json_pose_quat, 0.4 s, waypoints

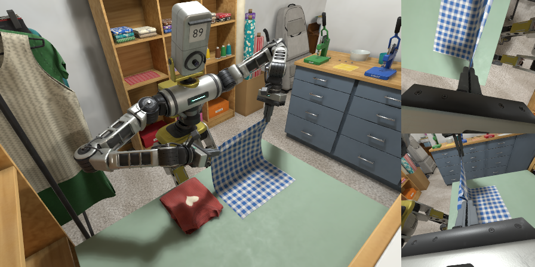R 362 -115 977, 3 91 -40, 100 0 8, 2. L 358 182 998, 7 -24 -97, -100 0 -7, 2. Base. Camera 871 -527 1523, -68 47 -57, 60 79 -7
{"right": {"position": [0.362, -0.115, 0.977], "rotation": [0.364, -0.576, -0.608, -0.407], "gripper": 0.002}, "left": {"position": [0.358, 0.182, 0.998], "rotation": [0.059, 0.700, -0.703, 0.112], "gripper": 0.002}, "base": [0.000, 0.000, 0.000]}

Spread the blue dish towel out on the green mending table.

{"right": {"position": [0.360, -0.116, 0.976], "rotation": [0.364, -0.577, -0.609, -0.405], "gripper": 0.000}, "left": {"position": [0.357, 0.182, 0.998], "rotation": [0.060, 0.700, -0.703, 0.111], "gripper": 0.000}}
